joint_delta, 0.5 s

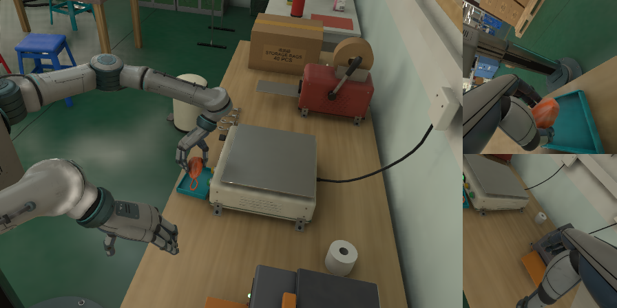R joints 146 54 52 121 78 65 -154, 500 -119 267, 0 0 -100, 94 34 0, 93, tips 15 -10 122, 21 103 119, 4 105 123, -13 105 119, -28 101 98. L joints 87 55 82 64 -14 -126 -120, 530 333 66, 21 -31 -93, 96 25 14, 39, tips 15 -17 122, 21 -72 123, 4 -71 123, -12 -69 119, -27 -69 107. Torso joints 759. Camera 661 -522 845, -1 77 -64, 100 7 6

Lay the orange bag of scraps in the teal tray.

L492492500489491512488486t501484497i500511499m500506498r500500500l500500500
